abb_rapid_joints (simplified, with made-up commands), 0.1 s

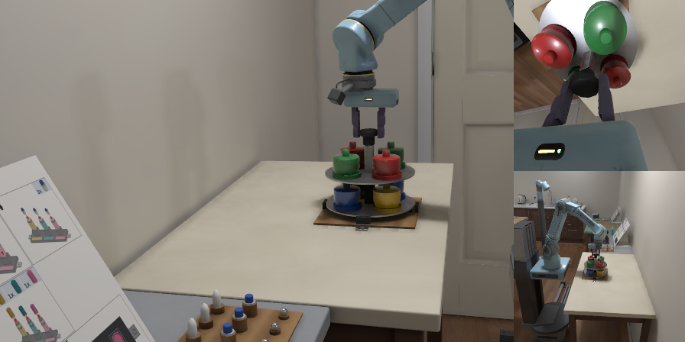R joints 27 17 8 107 -21 65 60, 478 -160 1033, 1 0 -100, 99 -11 1, 38. Torso joints 488. Base. Camera 265 1160 1287, 31 -92 -24, -95 -30 -6
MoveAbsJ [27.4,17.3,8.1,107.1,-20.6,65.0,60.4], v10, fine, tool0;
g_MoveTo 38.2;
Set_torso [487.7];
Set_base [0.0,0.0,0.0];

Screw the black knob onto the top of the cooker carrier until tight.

MoveAbsJ [23.5,17.5,1.9,106.5,-19.0,65.9,84.1], v300, fine, tool0;
g_MoveTo 28.5;
Set_base [0.0,-0.2,0.0];
